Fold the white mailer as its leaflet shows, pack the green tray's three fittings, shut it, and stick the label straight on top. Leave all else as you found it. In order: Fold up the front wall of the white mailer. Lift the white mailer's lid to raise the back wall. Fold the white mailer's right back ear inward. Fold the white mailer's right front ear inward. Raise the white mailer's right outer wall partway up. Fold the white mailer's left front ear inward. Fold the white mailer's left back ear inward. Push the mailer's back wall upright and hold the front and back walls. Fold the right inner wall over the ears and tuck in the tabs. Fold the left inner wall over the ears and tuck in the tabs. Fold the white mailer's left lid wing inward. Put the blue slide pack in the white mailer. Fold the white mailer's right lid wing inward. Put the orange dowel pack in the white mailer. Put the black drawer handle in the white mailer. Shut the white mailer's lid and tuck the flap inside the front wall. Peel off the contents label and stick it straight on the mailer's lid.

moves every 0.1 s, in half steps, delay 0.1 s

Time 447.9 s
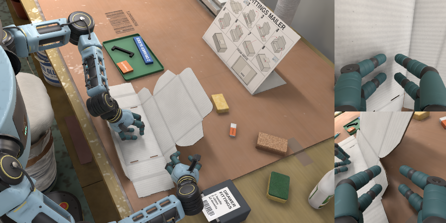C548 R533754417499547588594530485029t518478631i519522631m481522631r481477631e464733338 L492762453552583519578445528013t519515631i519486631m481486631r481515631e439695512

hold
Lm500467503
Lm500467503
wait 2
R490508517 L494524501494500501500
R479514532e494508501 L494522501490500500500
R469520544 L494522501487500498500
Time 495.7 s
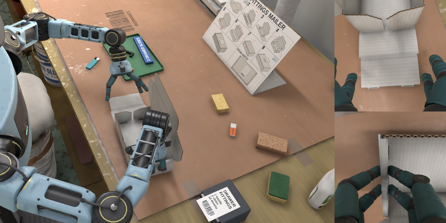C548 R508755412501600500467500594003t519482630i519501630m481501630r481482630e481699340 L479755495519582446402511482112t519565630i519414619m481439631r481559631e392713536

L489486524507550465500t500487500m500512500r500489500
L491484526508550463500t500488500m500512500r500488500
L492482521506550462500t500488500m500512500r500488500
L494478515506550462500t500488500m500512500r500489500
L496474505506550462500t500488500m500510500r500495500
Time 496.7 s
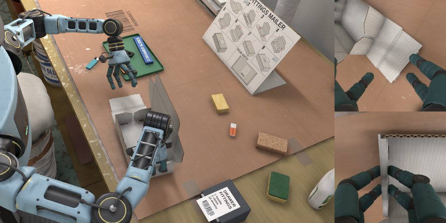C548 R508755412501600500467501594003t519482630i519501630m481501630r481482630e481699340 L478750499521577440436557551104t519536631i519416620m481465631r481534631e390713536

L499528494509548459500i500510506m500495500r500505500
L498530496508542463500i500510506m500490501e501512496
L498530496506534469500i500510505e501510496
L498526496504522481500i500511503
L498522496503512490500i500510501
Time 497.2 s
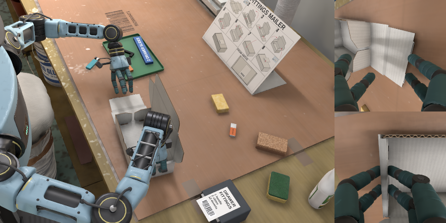C548 R508755412501600500467501594003t519482630i519501630m481501630r481482630e481699340 L478756498522574437471567569086t519536631i519434630m481465631r481535631e389715535

L500514497i500513500
Li500512500
Li500512500
Li500512500
Li500512500
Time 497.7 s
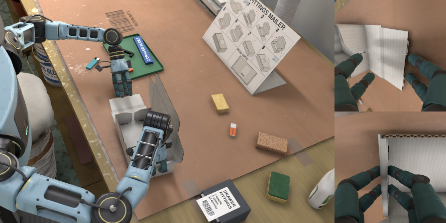C548 R508755412501600500467501594003t519482630i519501630m481501630r481482630e481699340 L478759498522574437475567570069t519536631i519451631m481464631r481536631e389716535

Lt500499500i500507500m500501500r500499500
Lt500489499i500514500m500517498r500483498
Lt500501500i500505500m500499500r500501500
L497498498t500503500m500497500r500503500
R498498496
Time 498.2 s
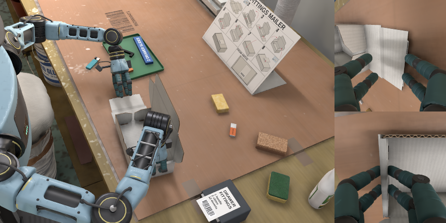C548 R508755412501600500467501594003t519482630i519501630m481501630r481482630e481699340 L478759498522574437475567570051t519532631i519465631m481470631r481530631e389716535

L496498499t500502500
hold
hold
hold
R496508502 L500500497
R494514505502500501500 L501500496
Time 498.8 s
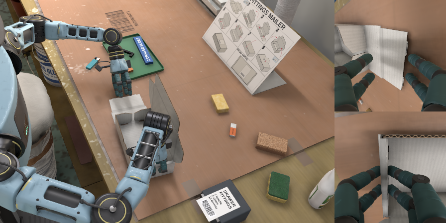C548 R508755411501600500467501594003t519482630i519501630m481501630r481482630e481699340 L478759498522574437475567570056t519536631i519464631m481464631r481535631e389716535

R494514501510500503500 L504500495500502500500
R498510493520500507500 L504498495
R501510488527500510500t500524489i500467472m500468473r500538476 L506498495
R500510487527500510500 L507498490
R501512488520500507500 L514500465
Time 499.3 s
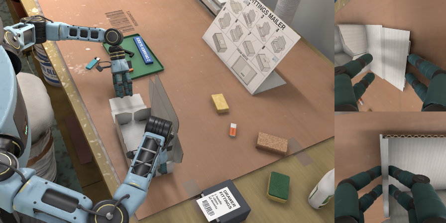C548 R508755411497599512468488594003t519482629i519501630m481501630r481482630e479701334 L479759498521574436476567570056t519536631i519464631m481464631r481535631e391717534

R499512492509498504500 L518500443497500498500t500494500i500506500m500506500r500494500
R497512500496498499500t500523489m500466471r500537477 L510496460480500493500t500488500i500512500m500512500r500488500
R495512506484500495500 L500488493460500487500t500488500i500512500m500512500r500488500
R492512511473500492500 L496462512442500481500t500497499i500505499m500505499r500495499
R492512514469500491500 L500436507432500477500t500486496i500522493m500521493r500479493
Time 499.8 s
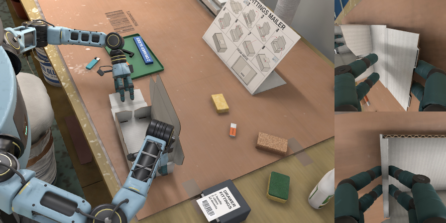C548 R508755411498600508467492594003t518482629i519501630m481501630r481482630e479701336 L480756492525560424480580557035t519525631i519474631m481475631r481525631e390721532

R492512514469500491500 L504420488432500477500t500477491i500534485m500534485r500466485
R492512514472500491500 L509418472438500479500t500475490i500536482m500536482r500463482
R493510510480498493500m500468474 L513426457446500482500t500486495i500520491m500520491r500478490e506534479
Ri500470475m500470476r500539476 L517438448454500485500t500515507i500480508m500480508r500517507
L520452437466500489500t500519507i500476508m500477508r500520507
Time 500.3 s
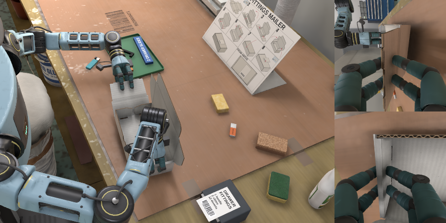C548 R507756413504599490467511594003t519480630i519499628m481498628r481480630e482700345 L483740486531519407494598518002t519510627i519492627m481491627r481509626e389727529

R496508502499500502500i500471476m500472477r500540475 L515470451t500520506i500475506m500476506r500522507
L507486470t500513502m500483502r500517503
Li500500499m500499500
Lt500502500i500506498m500506498r500505500
R500500497500500500500 Lt500499500i500508498r500495499
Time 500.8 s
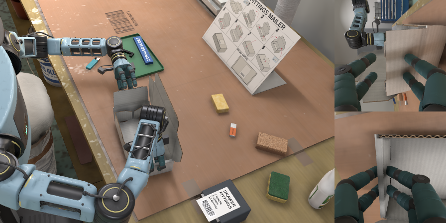C548 R507756414504599489468511594003t519481630i519499628m481499628r481480630e482700346 L485736481532510406496599510044t519531633i519471632m481470632r481532633e391730527

Lt500497500m500506499r500491499
Lt500495500i500503500r500491499
Rt500526488i500470477r500540474 L498498499t500495499r500494499
L498498499t500495499r500496499
Lt500496499
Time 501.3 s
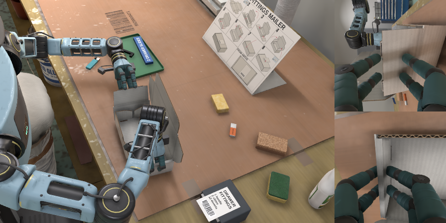C548 R507756413504599489468512594003t519481630i519499628m481499628r481480630e482699346 L485736481532510406496599510032t519525632i519477631m481478631r481524631e391730527

Lt500496499
R501506496502500501500 L502492494498500499500
R502510491503500502500 L504484491495500496500
R502512491m500472478 L506484489
Lt500498500
L504496495498500499500
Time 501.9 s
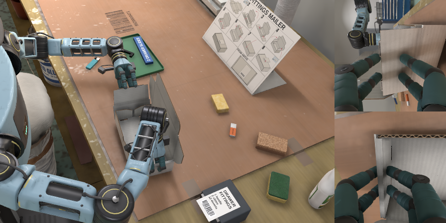C548 R508756413504600491468510594003t519481630i519499628m481499628r481480630e482700345 L485734480532508406498600508029t519522631i519477631m481478631r481522631e392731526

hold
hold
R500512497496498499500 L503512492
R498512499490498497500 L506522489i500502499
R499514502487500498500 L509532482
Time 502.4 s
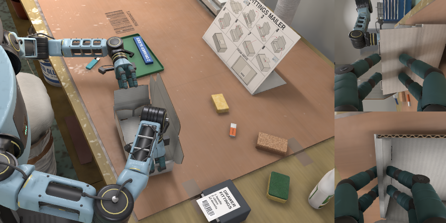C548 R508756413504599489467512594003t519481630i519500628m481499628r481480630e482700346 L486735479532507405498600507028t519522631i519477631m481478631r481522631e392731525

R499514502485500496500 L510532477
L510534470500500500500t499500500
Ri500471477m500472479 L509534469t499503500i500497500m500497500r500503500
L506542479503500502500t500505500
L503548490508500503500t500508500i500495500m500495500r500505500
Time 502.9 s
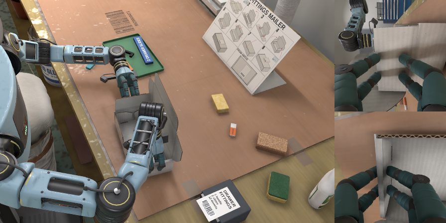C548 R507756414506598483468518593003t519481630i519500628m481499628r481480630e483699350 L487742475532507405498600507031t518522631i519474631m481474632r481523631e394734523

L501550496514500505500t500516500i500491500m500491499r500513500
L502546494518500506500t500514500i500500499m500500498r500511500
L503534490520500507500t500522499i500495499m500495498r500521500
Rt500526487i500471478m500473480r500540473 L504522488521500508500t500511500i500500499r500520499
L503516490t500506500i500505500m500505500r500519499
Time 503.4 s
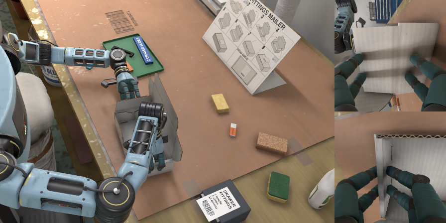C548 R507756414506598483468518593003t519481630i519500628m481499628r481480630e483699350 L488749474531516406495599515079t518543631i519448630m481447630r481538631e395735522

Li500509501m500509501r500513499
Ri500469474m500469474r500538478 L501500496504500501500t500499500i500508501m500508501r500501500
Li500508501m500507501r500495501
Lr500493501
Li500506500m500505500
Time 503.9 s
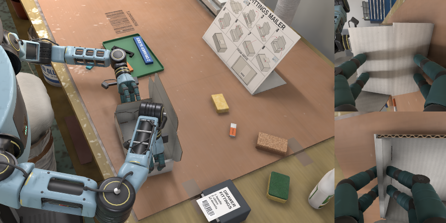C548 R507756414506598483468519593003t519481630i519499628m481499628r481480630e483699350 L488750473531522407493598521074t518545631i519455631m481456631r481548631e395734523

Li500505500m500504500r500497500
L500502493512500504500t500497500m500504500r500497500e503486512
L504502485530500510500t500498500i500501500m500501500
L506502479546500515500t500497500i500505500m500505500r500496500
L505504476554500518500t500491500i500515500m500514500r500487500
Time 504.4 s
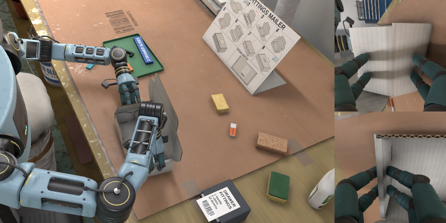C548 R507756414506598483468519593003t519481630i519499628m481499628r481480630e483699350 L488751472530531410490595530070t518543631i519457631m481457631r481544631e395732524

L507506478557500518500t500484499i500526497m500526497r500476497
L506510482558500519500t500474495i500540489m500540489r500462490
L505512484557500518500t500470492i500542484m500542484r500458485
L506512482555500517500t500483496i500523493m500523493r500472492
L507512480552500517500t500497500i500504499m500504499r500491498
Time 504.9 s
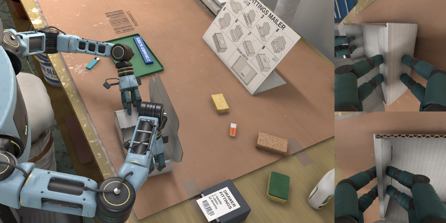C548 R508756414506598482468519593003t519480630i519499628m481498628r481480630e483699350 L489754469523569431478573565023t518524628i519484627m481484627r481524629e403724528

L506512482551500516500t500508502i500490503m500490503r500508502
L505514484551500516500t500505501i500490503m500490503r500505501
L502516487552500517500t500504501i500492502m500492502r500504501
L502518491554500518500t500501501i500497502m500497502r500500501
L502518494556500519500t500495500i500508499m500508499r500490499
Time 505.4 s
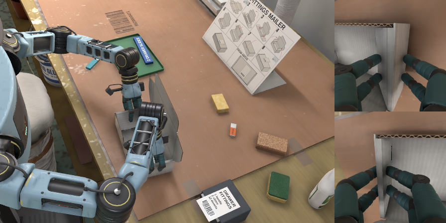C548 R508756413507598482468519593003t519480630i519499628m481498628r481480630e483699350 L490757467513591462471540587034t518528630i519478629m481478629r481528630e415720525

L501516498557500518500t500485496i500522493m500522493r500477493
L501516498558500519500t500476492i500534484m500534484r500465485
L500512500552500517500t500480492i500530484m500530484r500467484
L500508500540500513500t500481492i500527484m500527484r500466481
L499510502530502510500i500525486
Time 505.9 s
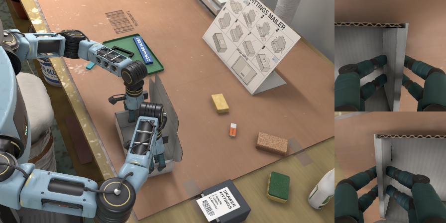C548 R508756413507598482468519593003t519480630i519499628m481498628r481480630e483699350 L490760468500600500468500595014t518520629i519490626m481489626r481520629e430716516

L498510503524502508500i500523487m500524487
L500508500518502506500i500517491m500517491e523486480
L498506499512500504500i500514493m500515493e514484491
L499502502500500500500e501482508
L498500503485500496500e485486526
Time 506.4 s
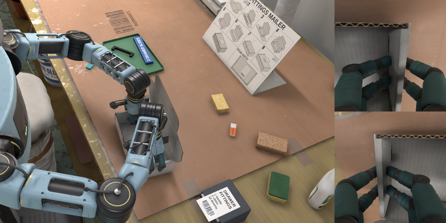C548 R508756413507598482468519593003t519480630i519499628m481498628r481480630e483699350 L490761469496599515468484594003t518515627i519496624m481496624r481515628e435712511

L496498505464502491500
L496496509445502483500
L494496511428502479500m500516491
L493498512424500475500i500516491m500517490
L494498511437500480500i500518489m500519488
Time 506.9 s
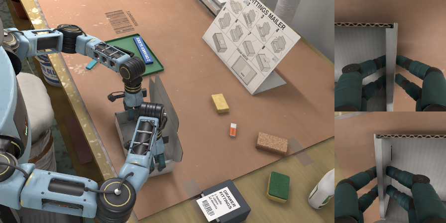C548 R508756413506598482468519593003t519480630i519499628m481498628r481480630e483699350 L489760469505598483469518593004t518514626i519494626m481493626r481513627e426713521

L497498508t501489495i500521487m500521487r500474484
L499500502500502500500i500523485m500523485r500475485
L501502496540502513500m500524484
L502506494569502522500t500491496
L503510492581500526500
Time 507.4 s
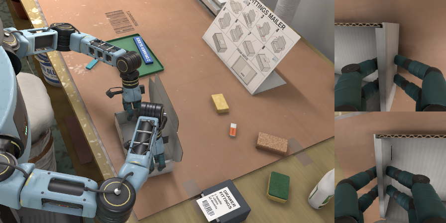C548 R508756413507598482468519593003t519480630i519499628m481498628r481480630e483699350 L489761470508597476470525592004t519512626i519492627m481492627r481512626e419715525

L503516492581500526500m500522486
L502520494570500523500t500490496i500521488m500521488e587468415
L501522498554500518500t500489495i500519489m500519489e563468433
Lt500487494i500516491m500517491r500472483e536476462
L499518504514500505500i500518489m500518489r500473484
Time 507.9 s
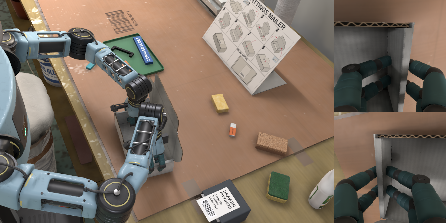C548 R508756413507598483468519593003t519480630i519499628m481498628r481480630e483699350 L489761469491596527469472591003t519515627i519496623m481496623r481514628e439709509

hold
hold
hold
L498508506479502494500t500493497i500509496m500509496r500485493
L498502506463502489500t500499500i500500501m500500501r500499500
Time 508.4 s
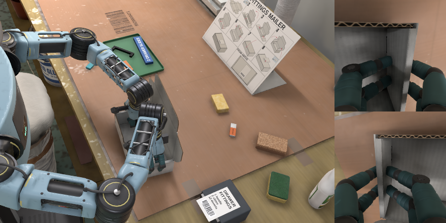C548 R508756413507598483468518593003t519480630i519499628m481498628r481480630e483699350 L489762469491595528470470590003t519516627i519497623m481497623r481515628e440707507

L498496506466500489500t500502500i500498500m500498500r500502500
L498486506479500494500t500504500i500496500m500496500r500504500
L499458504t500509501i500487503m500487503r500509501
L499426502493500500500t500502502i500492504m500492504r500502502e499466514
L498404503484500495500t500498501m500494503r500500501e490458527
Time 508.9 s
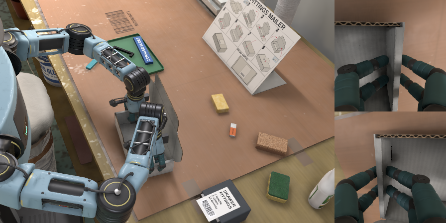C548 R508756413506598482468519593003t519480630i519499628m481498628r481480630e483699350 L489756469496599514469486594020t519523628i519486626m481486626r481522629e436706514

L493402512472500491500t500507502i500486504m500486504r500508501
L479420544467494490500t500516502i500479503m500479503r500517501
L466442582469484491500t500517502i500480503m500480503
L461458611468470493500i500486502r500511501
L473464622462460494500m500493501
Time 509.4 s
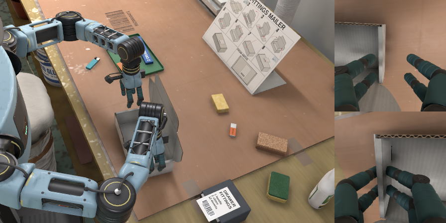C548 R508756413506598482468519593003t519480630i519499628m481498628r481480630e483699350 L485740480503600493461508592055t519537631i519465631m481465631r481536631e423701527

L510462613456454495500i500496500r500503500
L551462599454452498500t500501500m500498500
L589464575452452501500
L610470550450452503500
L616476510451454505500e569502459
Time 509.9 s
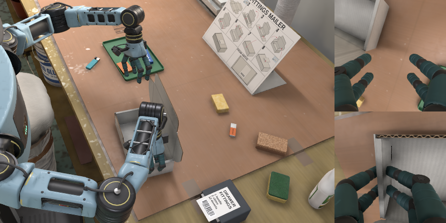C548 R508756413507598482468519593003t519480630i519499628m481498628r481480630e483699350 L495732499511592462434536566061t519538631i519462631m481462631r481539631e416701532

L612484474452456507500e573500453
L590490450468470506500
L565496447
L536498459496494499500
L518500476
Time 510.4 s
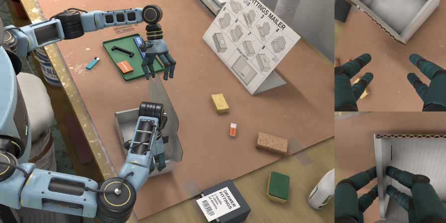C548 R508756413507598482468519593003t519480630i519499628m481498628r481480630e483699350 L513729492517582445421545542061t519539631i519461631m481462631r481539631e429700523

hold
hold
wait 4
L498502499
hold
hold
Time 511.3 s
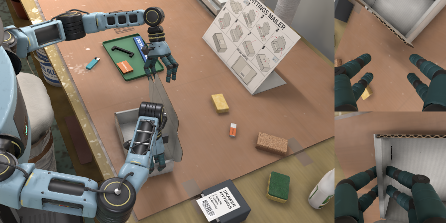C548 R508756413507598482468519593003t519480630i519499628m481498628r481480630e483699350 L514729491518582446421545542061t519539631i519461631m481462631r481539631e429701523

L501500498
hold
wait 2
L494500485
L488500473
L475500466
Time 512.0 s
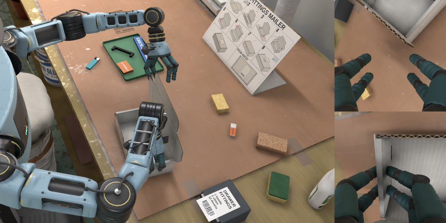C548 R508756413507598482468519593003t519480630i519499628m481498628r481480630e483699350 L514729490518582446421545542061t519539631i519461631m481462631r481539631e429701523

L466500469
L457500470495496504500
L458504466488490506500
L465506463476478509500t500498500
L473510462465470516500t500495500i500503500m500503500r500497500
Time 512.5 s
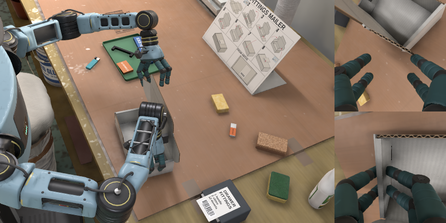C548 R508756413507598482468519593003t519480630i519499628m481498628r481480630e483699350 L507730485518581445420545539063t518541631i519461631m481462631r481539631e424703526

L485512461457464520500t500492500i500511499m500511499r500489499
L495516461452462524500t500484498i500523496m500523496r500476496
L502518461451460528500t500475494i500535489m500535489r500465489
L505522464451462531500t500468491i500541483m500539483r500461483
L507522465455464533500t500476492i500531485m500526487r500474487
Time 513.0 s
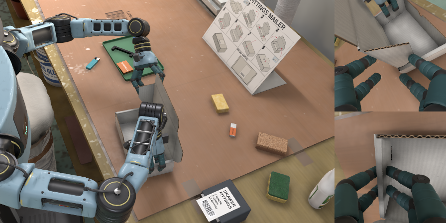C548 R508756413507598482468519593003t519480630i519499628m481498628r481480630e483699350 L504732477524566428408539506037t518530630i519477629m481482628r481518628e417710529

L506522469457468533500t500482495i500521491m500515494r500485494
L505524474462472534500t500492500i500507501m500509499r500492499e492524494
L506524472466476532500t501492500i500503503e496522492
L509524469471482528500t501491498i500507500m500512495r500488495e500520490
L511522468478486523500t500491497i500510496m500515492r500485492
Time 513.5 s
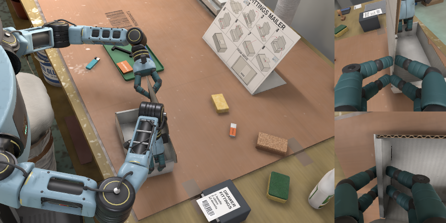C548 R508756413507598482468519593003t519480630i519499628m481498628r481479631e483699349 L505735473528546416404511474000t519511626i519497623m481495626r481506626e414716528

L511520468486492515500t500487494i500518490m500521486r500478486
L510518470494496508500t500486494i500519490m500522485
L507518468t500482492i500522488m500526483r500475484
Rm500472476r500541476 L505518466
L507518468
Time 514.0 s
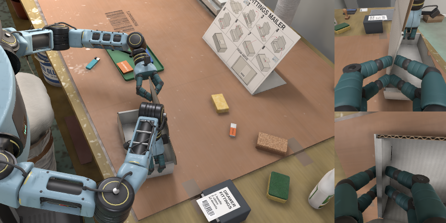C548 R508756413506598481469520593003t519479630i519498627m481496627r481477631e483699349 L506735471530539413405501468000t518511626i519498623m481494626r481504626e414718527

L509518469r500476483
L510518470i500521487
hold
hold
hold
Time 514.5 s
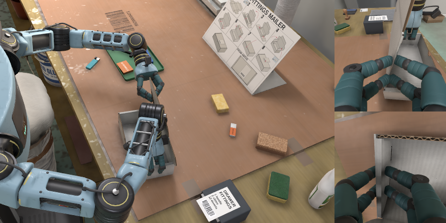C548 R508756412506598481469520593002t519479630i519498627m481495627r481477631e483699349 L506735471530539413405501468000t518511626i519498623m481494626r481504626e415718526

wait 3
Lt500486494i500516491m500520488r500481488
Lt500495498i500506497m500507496r500493496
Lt500501500i500499500m500499500r500501500
Lt500502500i500498500m500498500r500502500
hold
L500512480t500502501i500497501m500496503r500502500
L495510486t500509502i500488504m500486506r500511502
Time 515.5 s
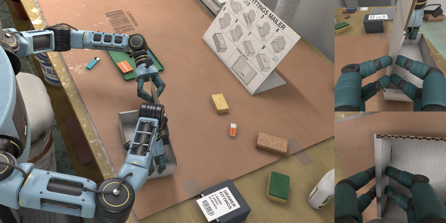C548 R508756412506598481469520593002t519479630i519498627m481495627r481477631e483699349 L507736470530541414405501468003t518515627i519495623m481493622r481508627e415718526

L490510500t500514503i500480506m500480508r500515503
L485510516t501516504i500481506m500476509r500515503
L479506542m500475508r500511502
L472504567i500493503m500480505r500507502
L467500590500500500500t500499500i500497501m500497501
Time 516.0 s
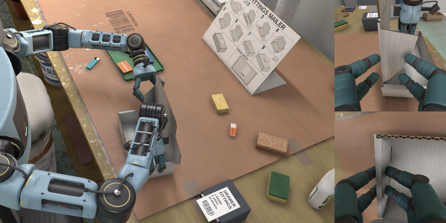C548 R508756413506598482468519593002t519479630i519498627m481496627r481477631e483699350 L504737473529541413405500468040t519532631i519475630m481469632r481524630e413718527

R498508499506498502500t500521492i500477483m500478483r500533485 L463500602502500501500t499500500i500494501m500501499r500507501
R500502490521500508500t500507498i500491495m500492495r500512497 L462496619509500502500m500504498e471470526
R504494481538502513500t500499500i500501500m500501500r500499500 L464492631519500504500t500501500i500495500m500502499r500505500
R506490479536502512500t500497500i500503500m500503500r500497500 L474490641537498511500
R503480482t500495500i500504499m500504499r500495500 L484492644555498514500
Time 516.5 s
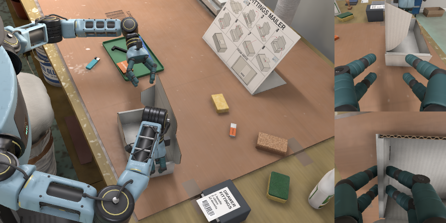C548 R508755412501600496468504595007t519477630i519501629m481499628r481476631e481700341 L496737501529549418405501468047t518532631i519469631m481468631r481531631e405712534

R498448483t500487500i500527501m500527501r500487500 L498494646567496518500
R495412476504500501500t500492501i500523502r500493500 L504496648573496520500
R501402448506506502500t500484500i500530502m500532502r500484500 L508498649573494520500
R513412420514514505500t500490500i500521501m500522501r500490500 L509500647576494519500
R531436396524528511500t500495500m500514501r500495500 L510504646577494518500
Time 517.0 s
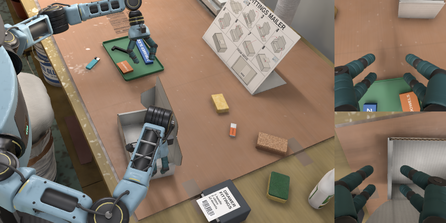C548 R509740404499600504471496596055t519460631i519531631m481531630r481461631e479696332 L497738533521585451406504466048t519532631i519468631m481468631r481532631e413701533

R552454391534540518500t500501500r500501500e453490409 L513510642577494518500
R579468415539550525500 L509526637577494518500
R603472450540552527500m500502500 L506544628574494515500
R617476491540552530500 L500558600559494512500
R618478524539550532500 L495562566538496506500
